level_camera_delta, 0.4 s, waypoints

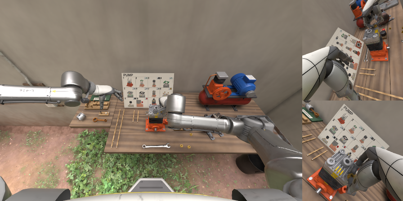R 71 557 394, 1 100 0, -18 0 98, 5, tips 17 36 122, 19 66 124, 7 49 68, -11 47 60. L -233 501 414, 0 100 0, -79 0 -62, 104, tips 9 10 133, 25 -111 135, 7 -113 136, -11 -113 132. Base. Head 0 49. Camera 781, 0 75 66, 100 0 0

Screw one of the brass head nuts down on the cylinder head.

R502499500499402501506t499496500i499504500m500499509r500498508 L502500500500500500499t500499500i500499500m500500500r500500500 B500500500 E503499
